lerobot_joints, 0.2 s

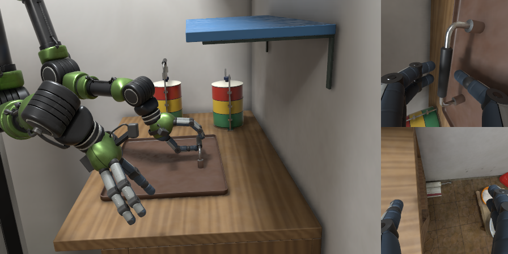R joints 61 -2 109 44 -107 39, 390 -537 119, 53 -30 -79, -22 -95 21, 126, tips 0 -75 146, 12 74 147, -12 74 147. L joints -42 10 81 -12 -73 35, 574 -104 63, 87 -14 -47, -46 7 -88, 30, tips 0 24 146, 12 -22 146, -12 -24 147. Torso joints 683. Base. Camera 393 -1177 467, 14 94 -31, 98 -17 -5
{"right_j1.pos": 61.2, "right_j2.pos": -2.4, "right_j3.pos": 109.3, "right_j4.pos": 44.2, "right_j5.pos": -106.6, "right_j6.pos": 38.6, "right_grip.pos": 100, "right_thumb_x.pos": 0.0, "right_thumb_y.pos": -74.9, "right_thumb_z.pos": 145.6, "right_index_x.pos": 11.5, "right_index_y.pos": 73.7, "right_index_z.pos": 146.7, "right_middle_x.pos": -11.5, "right_middle_y.pos": 73.7, "right_middle_z.pos": 146.7, "left_j1.pos": -42.1, "left_j2.pos": 9.9, "left_j3.pos": 81.1, "left_j4.pos": -12.4, "left_j5.pos": -72.5, "left_j6.pos": 35.1, "left_grip.pos": 23, "left_thumb_x.pos": 0.0, "left_thumb_y.pos": 23.7, "left_thumb_z.pos": 145.8, "left_index_x.pos": 11.5, "left_index_y.pos": -22.4, "left_index_z.pos": 146.4, "left_middle_x.pos": -11.5, "left_middle_y.pos": -23.6, "left_middle_z.pos": 146.8, "t1.pos": 682.8, "forward.pos": 0.0, "left.pos": 0.0, "turn_left.pos": 0.0}

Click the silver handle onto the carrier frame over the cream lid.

{"right_j1.pos": 61.2, "right_j2.pos": -2.4, "right_j3.pos": 109.3, "right_j4.pos": 44.2, "right_j5.pos": -106.6, "right_j6.pos": 38.6, "right_grip.pos": 100, "right_thumb_x.pos": 0.0, "right_thumb_y.pos": -74.8, "right_thumb_z.pos": 145.6, "right_index_x.pos": 11.5, "right_index_y.pos": 73.6, "right_index_z.pos": 146.8, "right_middle_x.pos": -11.5, "right_middle_y.pos": 73.6, "right_middle_z.pos": 146.8, "left_j1.pos": -42.1, "left_j2.pos": 10.1, "left_j3.pos": 80.7, "left_j4.pos": -12.4, "left_j5.pos": -72.3, "left_j6.pos": 35.1, "left_grip.pos": 22, "left_thumb_x.pos": 0.0, "left_thumb_y.pos": 21.2, "left_thumb_z.pos": 145.8, "left_index_x.pos": 11.5, "left_index_y.pos": -20.6, "left_index_z.pos": 146.5, "left_middle_x.pos": -11.5, "left_middle_y.pos": -21.0, "left_middle_z.pos": 146.8, "t1.pos": 682.7, "forward.pos": 0.0, "left.pos": 0.0, "turn_left.pos": 0.0}
